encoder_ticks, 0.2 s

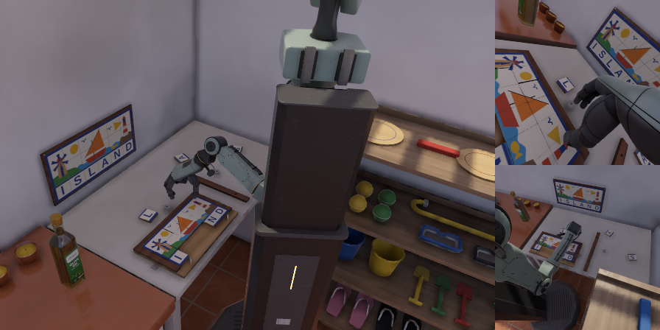R joints -50 -4 112 24 -79 -38, 279 385 79, -1 0 -100, 0 100 0, 67, tips 20 13 149, 31 99 150, 8 99 150, -14 48 79. Torso joints 715. Base. Camera -954 224 1145, 81 -6 -59, -1 -100 8
1480,1999,3324,2317,1147,1612,67,20,13,149,31,99,150,8,99,150,-14,48,79,715,0,0,2048

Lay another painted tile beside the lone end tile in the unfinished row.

1535,2018,3302,2271,1182,1681,67,20,14,149,31,99,150,8,99,150,-14,48,79,715,0,0,2048
